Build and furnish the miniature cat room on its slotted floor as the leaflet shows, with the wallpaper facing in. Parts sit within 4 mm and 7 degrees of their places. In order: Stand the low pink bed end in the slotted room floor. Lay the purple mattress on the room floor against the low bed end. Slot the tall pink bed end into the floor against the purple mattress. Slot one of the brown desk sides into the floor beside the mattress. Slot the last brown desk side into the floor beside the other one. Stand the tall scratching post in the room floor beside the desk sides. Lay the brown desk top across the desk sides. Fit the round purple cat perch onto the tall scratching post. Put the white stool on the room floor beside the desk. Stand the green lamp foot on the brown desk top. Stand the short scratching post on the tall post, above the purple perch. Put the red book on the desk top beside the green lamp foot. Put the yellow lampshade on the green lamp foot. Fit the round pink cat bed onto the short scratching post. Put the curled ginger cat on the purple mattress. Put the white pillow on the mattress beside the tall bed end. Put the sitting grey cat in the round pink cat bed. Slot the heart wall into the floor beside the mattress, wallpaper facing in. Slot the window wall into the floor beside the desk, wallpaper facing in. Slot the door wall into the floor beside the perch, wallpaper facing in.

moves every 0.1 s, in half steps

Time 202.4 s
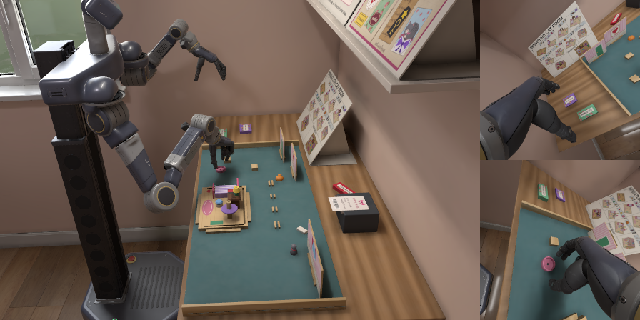C530 R471709617499600499549501587052t515513625i523580625m506580626r490540566l479539559e428692532 L461653700500600499400500498096t515512623i521394624m504394625r487393622l472396602e383651732

R493504518
R496502507
R499500501
hold
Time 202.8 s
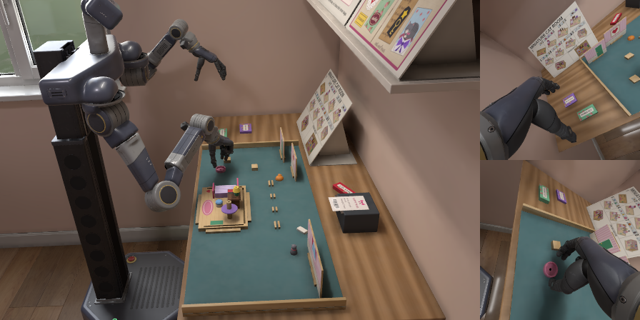C530 R470710620500600500549500587052t515513625i523580625m506580626r490540566l479539559e429692534 L461653700500600499400500498096t515512623i521394624m504394625r487393622l472396602e383651732

hold
hold
hold
R499510499
R501520501500498500500
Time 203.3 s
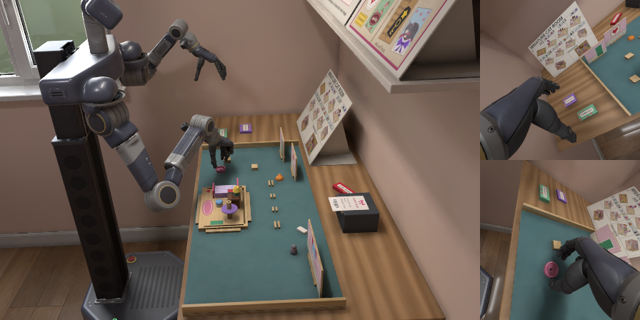C530 R470712621500600500549500587052t515513625i523580625m506580626r490540566l479539559e428692534 L461653700500600499400500498096t515512623i521394624m504394625r487393622l472396602e383651732

R501528501
R500532500e485506495
R500528497e486506494
R497518497
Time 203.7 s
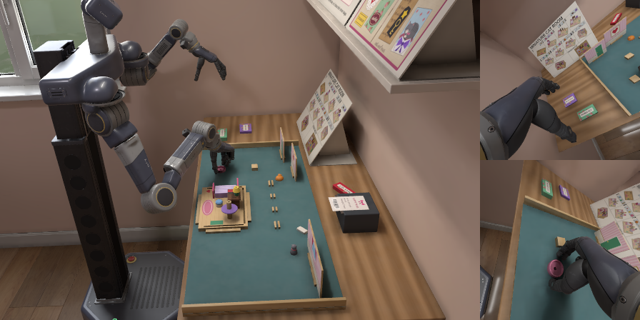C530 R470718621500600500549500587052t515513625i523580625m506580626r490540566l479539559e426694533 L461653700500600499400500498096t515512623i521394624m504394625r487393622l472396602e383651732

R497510497
hold
hold
Rt500504500i500496500m500495500
Rt500505500i500495500
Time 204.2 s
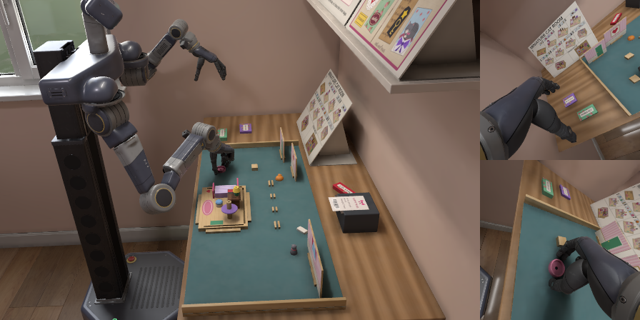C530 R470719621500600500549500587049t515515625i523579626m506579626r490540566l479539559e425694533 L461653700500600499400500498096t515512623i521394624m504394625r487393622l472396602e383651732

Rt500505500i500495500m500494500
R499500499t500505500i500495500m500494500
Rt500504500i500495500m500494500
Rt500505500i500495500m500494500
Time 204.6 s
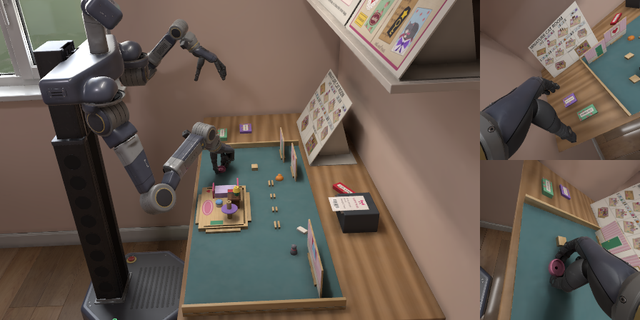C530 R470719621500600500549500587037t515520625i523572626m506572626r490540566l479539559e425694533 L461653700500600499400500498096t515512623i521394624m504394625r487393622l472396602e383651732

Rt500505500i500495500m500494500
Rt500501500i500495500m500499500
Rt500503499i500499499m500498499
Rt501508498i500498499m500497498r500500498l500500499
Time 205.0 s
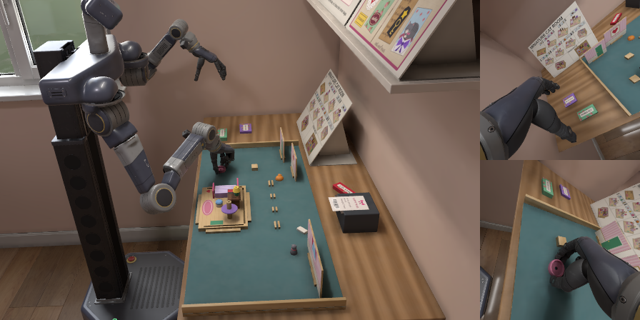C530 R470719621500600500549500587035t515520625i524570625m506570625r490540566l479539559e425694533 L461653700500600499400500498096t515512623i521394624m504394625r487393622l472396602e383651732

Rm500497499r500500497l500500497
R499492499
R499484499m500496499r500500497
R499476499t500506499i499497499r500500497l501501498
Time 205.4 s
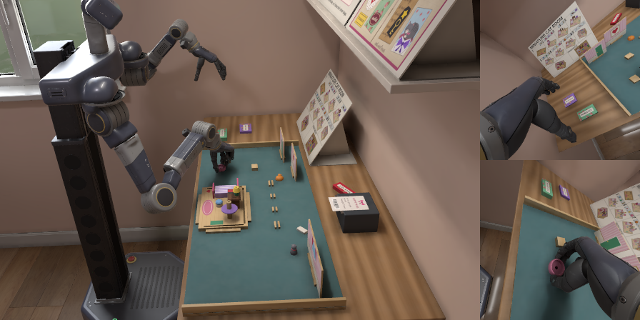C530 R470717621500600500549501587034t515522624i524571625m506571625r490540562l479539556e426694533 L461653700500600499400500498096t515512623i521394624m504394625r487393622l472396602e383651732

R499470499
R497472500
R497478500i500497500r500501498l500501498
R499486499
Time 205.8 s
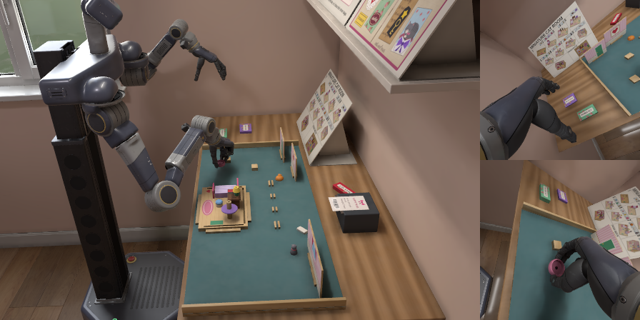C530 R470711621500600500549500587034t515521624i523570625m506570625r490541560l479541554e429692534 L461653700500600499400500498096t515512623i521394624m504394625r487393622l472396602e383651732

hold
hold
R497500497
hold
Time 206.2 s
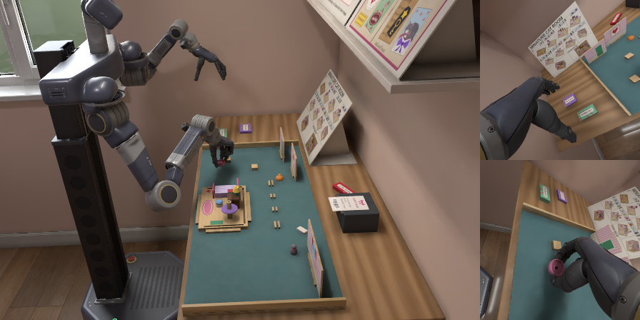C530 R470711621500600500549500587034t515521624i524570625m506570625r490541559l478541553e429692534 L461653700500600499400500498096t515512623i521394624m504394625r487393622l472396602e383651732

R499498496
R502494484
R502490468
R506484442
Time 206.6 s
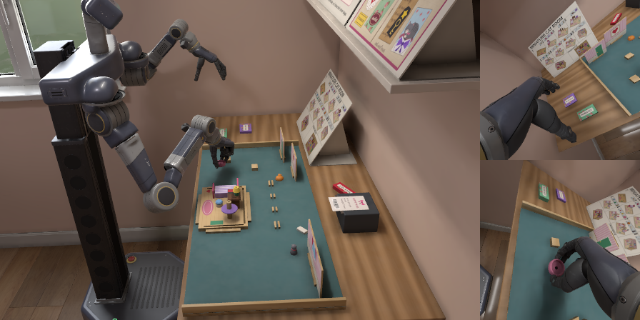C530 R471710616500600500549500587034t515521624i524570625m506570625r490541559l478541553e428692532 L461653700500600499400500498096t515512623i521394624m504394625r487393622l472396602e383651732

R509476420e473498460
R509470405e470496454
R511470398e470494457
R512470397500500503500e473492460
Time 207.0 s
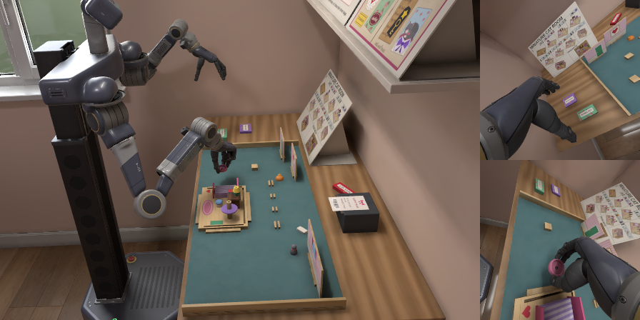C530 R474704596500600500549500587034t515521624i524570625m506570625r490541559l478541553e420692523 L461653700500600499400500498096t515512623i521394624m504394625r487393622l472396602e383651732

R511470398e475488460
R511470398e480486461
R512470397e482484461
R512470397500500503500
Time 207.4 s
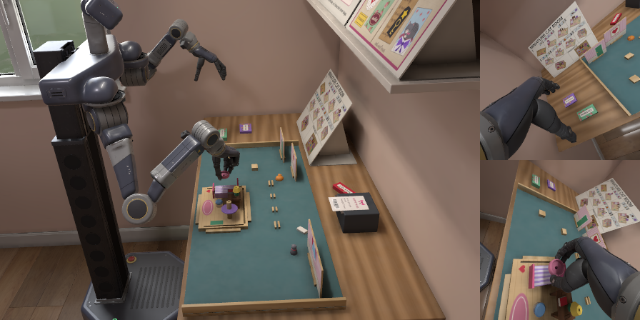C530 R476697574499600501549500587034t515521624i524570625m506570625r490541559l478541553e415690515 L461653700500600499400500498096t515512623i521394624m504394625r487393622l472396602e383651732

R511470398
R511470398
R511472398
R512478400500500503500
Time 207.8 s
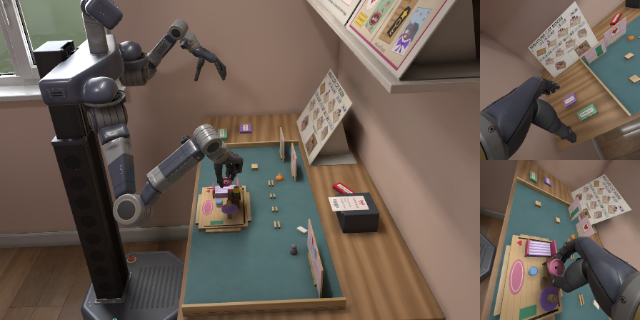C530 R479691552498600501549500587034t515521624i524570625m506570625r490541559l478541553e412685508 L461653700500600499400500498096t515512623i521394624m504394625r487393622l472396602e383651732

R511488407e492474469
R507506429
R502520456
R500520480
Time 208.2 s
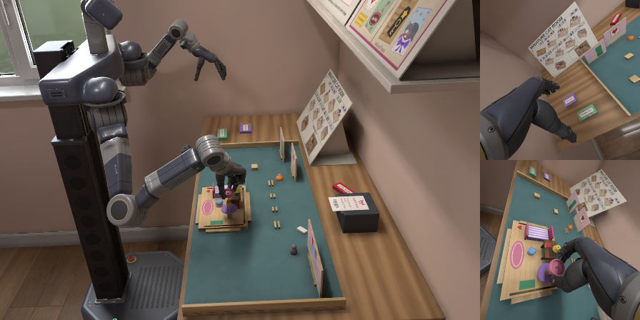C530 R481693538497600501549500587034t515521624i524570625m506570625r490541559l478541553e409683504 L461653700500600500400500498096t515512623i521394624m504394625r487393622l472396602e383651732

R500514494
hold
hold
hold
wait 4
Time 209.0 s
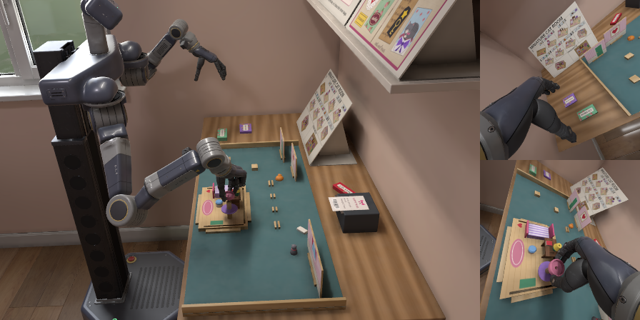C530 R481694538497600501549501587034t515521624i524570625m506570625r490541559l478541553e409683504 L461653700500600500400500498096t515512623i521394624m504394625r487393622l472396602e383651732

R497508500
R496516501501498501500
R497516500
R499510499
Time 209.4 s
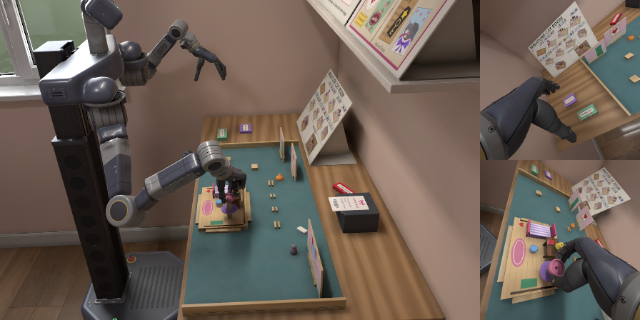C530 R481697538496600501548501588034t515521624i524570625m506570625r490541559l478541553e408684505 L461653700500600500400500498096t515512623i521394624m504394625r487393622l472396602e383651732

R500506500
R500504500
R500504500
hold
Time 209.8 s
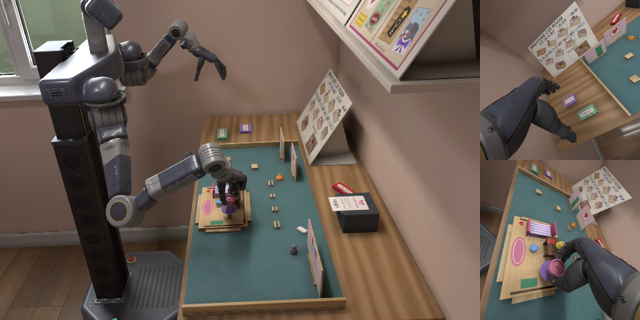C530 R481698538496600501548501588034t515521624i524570625m506570625r490541559l478541553e408685505 L461653700500600500400500498096t515512623i521394624m504394625r487393622l472396602e383651732

R497504500
hold
R497502500
hold
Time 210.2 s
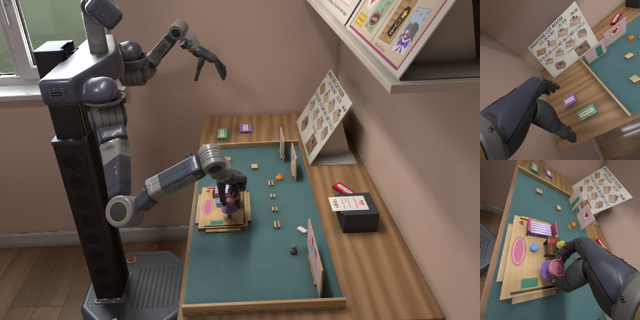C530 R481699538496600501548501588034t515521624i524570625m506570625r490541559l478541553e407685506 L461653700500600500400500498096t515512623i521394624m504394625r487393622l472396602e383651732

hold
Rt500505500m500497500
Rt500502500i500499500m500499500
Rt500499500i500501500m500501500
